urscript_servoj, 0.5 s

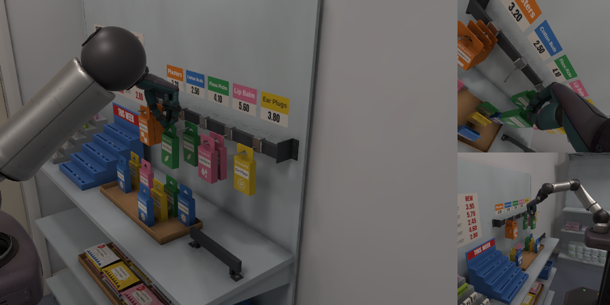R joints 29 49 90 97 -91 83 66, 556 155 297, 4 -26 -97, 100 0 4, 0, tips 15 40 124, 24 53 125, 7 53 125, -10 43 56, -22 42 51. Torso joints 680. Base. Camera -1 -759 642, 60 71 -37, 77 -64 1
servoj([0.4992, 0.8551, 1.5660, 1.6899, -1.5917, 1.4436, 1.1553])
rq_move(255)
set_thumb([0.015, 0.040, 0.124])
set_index([0.024, 0.053, 0.125])
set_middle([0.007, 0.053, 0.125])
set_ring([-0.010, 0.043, 0.056])
set_little([-0.022, 0.042, 0.051])
set_torso([0.680])
set_base([0.000, 0.000, 0.0000])

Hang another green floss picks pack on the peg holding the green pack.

servoj([0.4752, 0.8797, 1.5231, 1.6398, -1.6361, 1.3915, 1.1162])
set_thumb([0.016, 0.051, 0.120])
set_index([0.022, 0.048, 0.123])
set_middle([0.006, 0.048, 0.122])
set_little([-0.021, 0.041, 0.051])
